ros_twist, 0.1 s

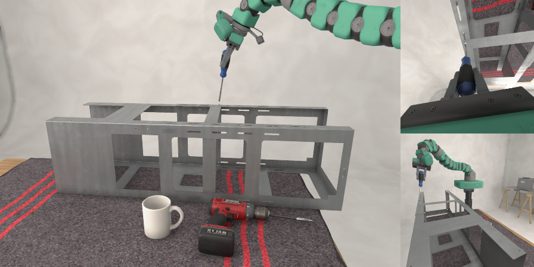R 574 -620 1169, 42 -16 -89, -2 98 -19, 29. Camera 520 536 1257, 12 -95 -30, -99 -12 0

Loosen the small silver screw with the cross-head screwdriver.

twist: {linear: {x: 0.000, y: -0.002, z: 0.003}, angular: {x: 0.18, y: -0.26, z: -1.56}}
gripper: {position: 0.019}
